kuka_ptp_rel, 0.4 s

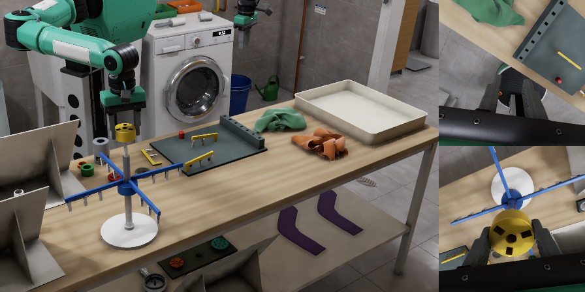R joints 100 68 -100 68 -86 89 35, 615 -638 340, 1 0 -100, -58 -82 0, 57. L joints 91 44 -84 110 92 -95 65, 547 187 358, 0 0 -100, -1 -100 0, 31. Torso joints 765. Base. Camera 1459 -1650 1017, -42 77 -48, 87 50 4

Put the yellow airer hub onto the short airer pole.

R: PTP_REL {A1 -1.03, A2 -0.02, A3 -0.08, A4 -0.08, A5 0.04, A6 -1.09, A7 -0.06}
R: GRIP(47.0)
